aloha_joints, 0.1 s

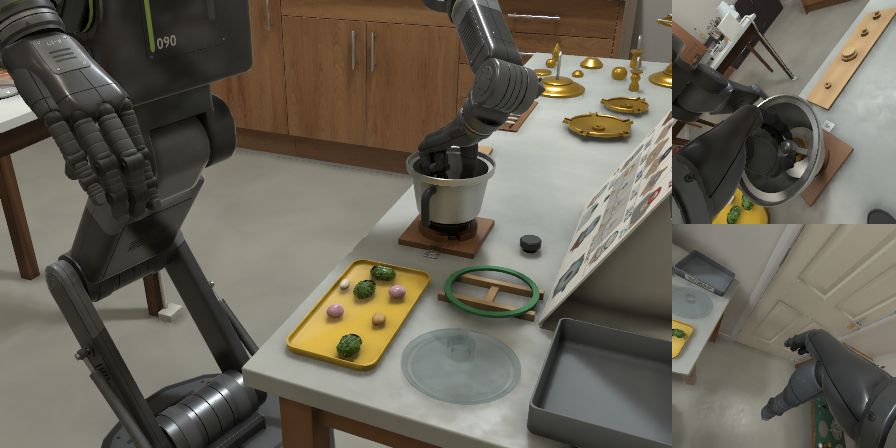R joints 51 76 -25 117 -107 86 -148, 425 -380 319, 0 0 -100, 100 0 0, 96, tips 15 -12 123, 21 106 124, 4 106 125, -13 107 122, -28 104 102. L joints 87 34 -110 78 113 -99 -146, 412 237 90, 1 0 -100, 99 -14 1, 22, tips 15 -29 124, 24 -65 125, 6 -66 126, -10 -43 56, -22 -42 51. Torso joints 340. Base. Camera 991 -700 584, -59 67 -46, 76 65 -3
[1.525, 0.593, -1.916, 1.359, 1.966, -1.722, -2.555, 0.23, 0.015, -0.029, 0.124, 0.024, -0.065, 0.125, 0.006, -0.066, 0.126, -0.010, -0.043, 0.056, -0.022, -0.042, 0.051, 0.883, 1.328, -0.437, 2.048, -1.875, 1.503, -2.576, 1.00, 0.015, -0.012, 0.123, 0.021, 0.106, 0.124, 0.004, 0.106, 0.125, -0.013, 0.107, 0.122, -0.028, 0.104, 0.102, 0.340, 0.000, 0.000, 0.000]

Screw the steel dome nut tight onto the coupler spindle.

[1.501, 0.698, -1.874, 1.347, 2.122, -1.579, -2.217, 0.26, 0.015, -0.028, 0.124, 0.024, -0.066, 0.125, 0.006, -0.067, 0.126, -0.010, -0.043, 0.056, -0.022, -0.042, 0.051, 0.887, 1.327, -0.436, 2.047, -1.873, 1.507, -2.577, 1.00, 0.015, -0.012, 0.123, 0.021, 0.106, 0.124, 0.004, 0.106, 0.125, -0.013, 0.107, 0.122, -0.028, 0.104, 0.102, 0.338, 0.000, 0.000, 0.000]
